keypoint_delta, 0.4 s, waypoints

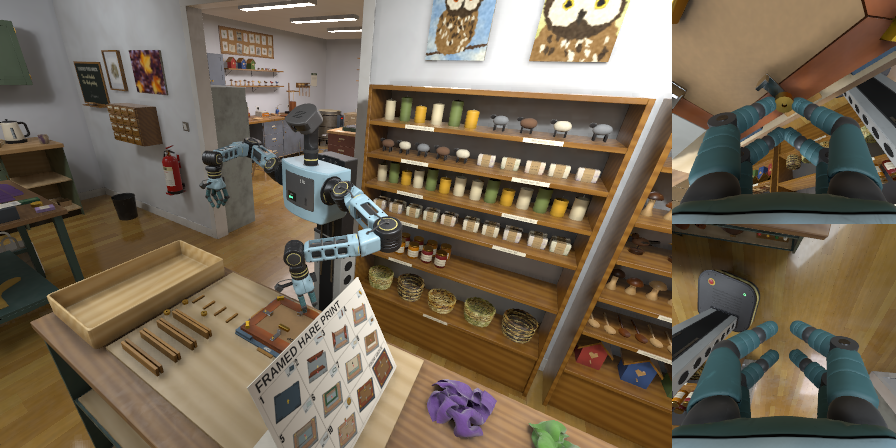R -546 574 1414, 0 100 0, -91 0 41, 12, tips 18 -14 131, 19 14 131, -19 14 131, -19 -14 131. L -69 725 876, 20 98 7, -32 0 95, 13, tips 18 15 130, 19 -15 131, -19 -4 127, -19 6 127. Base. Camera 787, 2 42 91, 100 -4 0

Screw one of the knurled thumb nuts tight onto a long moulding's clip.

R500500500496500502504500499i500500500m500500500r500500500 L500500507516500437470500469t500479490i500534480m500522486r500478486 B500500500
